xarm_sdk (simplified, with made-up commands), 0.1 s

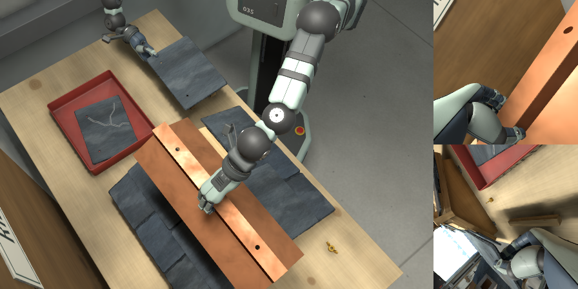R 299 -278 950, 16 90 40, 9 39 -92, 2, tips 13 34 104, 14 47 105, 3 49 105, -10 46 101. L 678 144 1093, 1 0 -100, -91 41 0, 34, tips 12 -13 105, 17 -60 106, 3 -60 105, -10 -61 102. Base. Camera 973 325 2037, -40 -23 -89, -48 88 -1
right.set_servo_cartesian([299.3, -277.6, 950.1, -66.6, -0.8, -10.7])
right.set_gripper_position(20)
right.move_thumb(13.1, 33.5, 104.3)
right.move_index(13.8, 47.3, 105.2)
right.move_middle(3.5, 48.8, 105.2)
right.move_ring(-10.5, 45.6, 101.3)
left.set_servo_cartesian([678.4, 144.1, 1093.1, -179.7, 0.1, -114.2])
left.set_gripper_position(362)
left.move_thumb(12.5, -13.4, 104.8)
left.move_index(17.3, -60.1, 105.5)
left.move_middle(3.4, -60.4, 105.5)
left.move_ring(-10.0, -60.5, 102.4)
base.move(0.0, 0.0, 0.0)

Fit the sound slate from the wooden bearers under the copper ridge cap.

right.set_servo_cartesian([322.1, -248.4, 970.7, -64.0, -1.7, -11.3])
right.set_gripper_position(0)
right.move_thumb(15.5, 59.6, 90.8)
right.move_index(16.1, 30.2, 97.9)
right.move_middle(4.1, 38.2, 100.2)
right.move_ring(-9.8, 44.1, 100.5)
left.set_servo_cartesian([678.0, 143.7, 1096.7, -179.7, 0.2, -114.2])
left.set_gripper_position(207)
left.move_thumb(13.3, -43.5, 96.5)
left.move_index(16.2, -43.0, 100.6)
left.move_middle(3.3, -51.5, 102.3)
left.move_ring(-10.2, -56.2, 101.3)
